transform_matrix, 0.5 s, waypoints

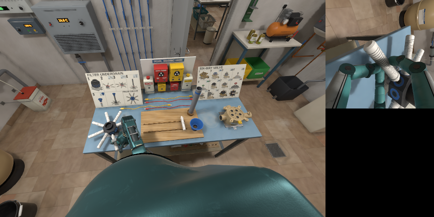R 480 136 906, 26 62 -73, 83 24 51, 11, tips 0 -6 145, 24 14 154, -7 4 148. Base. Head -26 55. Camera 95 -31 1711, 52 -25 -82, -44 -90 0
matrix: -0.496 0.827 0.265 0.480 0.742 0.245 0.624 0.136 0.452 0.506 -0.735 0.906; gripper: 0.011; thumb: 0.000 -0.006 0.145; index: 0.024 0.014 0.154; middle: -0.007 0.004 0.148
base: 0.000 0.000 0.000
head: -0.451 0.960

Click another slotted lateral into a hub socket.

matrix: -0.486 0.833 0.265 0.495 0.744 0.235 0.625 0.137 0.458 0.501 -0.734 0.908; gripper: 0.000; thumb: 0.000 0.001 0.141; index: -0.013 -0.007 0.130; middle: 0.012 -0.006 0.133
